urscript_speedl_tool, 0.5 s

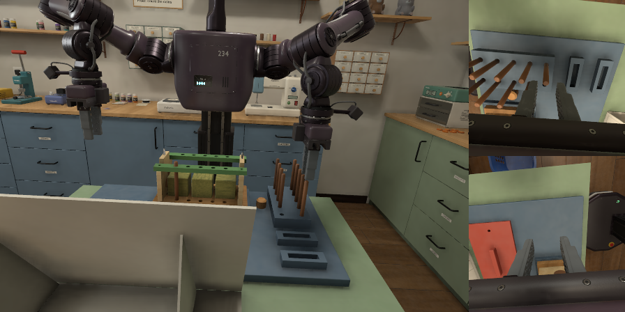R -353 196 692, 0 100 0, 2 0 100, 36. L 185 244 607, 0 100 0, -2 0 -100, 26. Base. Camera 409, 2 33 94, 100 -5 0

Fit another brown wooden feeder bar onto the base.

speedl(in_tool([0.000, 0.000, 0.000, 0.00, 0.00, 0.00]), a=5) # right
rq_move(171) # right
speedl(in_tool([0.001, -0.003, 0.046, 0.00, 0.00, 0.00]), a=5) # left
rq_move(196) # left
set_base([0.000, 0.000, 0.000])
